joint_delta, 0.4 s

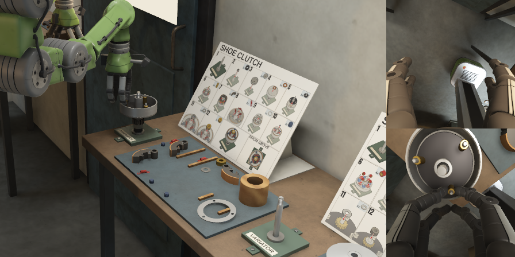R joints -37 -5 73 36 132 131 -58, 453 77 121, 1 0 -100, -68 -73 0, 10, tips 18 -11 147, 18 14 147, -18 8 146, -18 -7 146. L joints 34 -11 78 46 61 -149 137, 442 438 168, 0 0 -100, 34 -94 0, 126, tips 18 74 147, 18 -74 147, -18 -74 147, -18 74 147. Torso joints 795. Base. Camera -272 -1279 762, 54 73 -43, 82 -57 5

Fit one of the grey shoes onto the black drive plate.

R519451581493470544403517t500489499i500509499m500513500r500487500 L500498502501500499501500 B500500500
